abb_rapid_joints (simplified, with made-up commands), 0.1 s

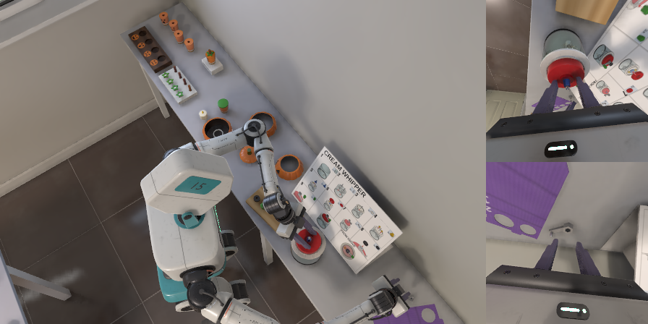R joints 82 43 -87 55 91 -47 -7, 734 -346 887, 57 18 -80, -29 96 1, 46. L joints 89 12 -86 108 63 -76 58, 457 -105 965, 42 -35 -83, 65 76 0, 48. Torso joints 335. Base. Camera 227 -503 2479, 4 46 -89, 97 -24 -8
T_ROB_R: MoveAbsJ [81.6,42.5,-86.9,54.6,90.8,-47.5,-6.6], v10, fine, tool0;
T_ROB_R: g_MoveTo 46.1;
T_ROB_L: MoveAbsJ [89.5,12.0,-85.5,107.6,62.8,-75.7,57.9], v10, fine, tool0;
T_ROB_L: g_MoveTo 47.9;
Set_torso [334.7];
Set_base [0.0,0.0,0.0];

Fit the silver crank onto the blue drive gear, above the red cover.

T_ROB_R: MoveAbsJ [81.2,42.3,-86.8,54.2,90.8,-47.2,-6.9], v20, fine, tool0;
T_ROB_L: MoveAbsJ [89.9,11.9,-85.1,107.5,63.3,-76.1,57.7], v20, fine, tool0;
Set_base [-0.1,0.0,0.0];
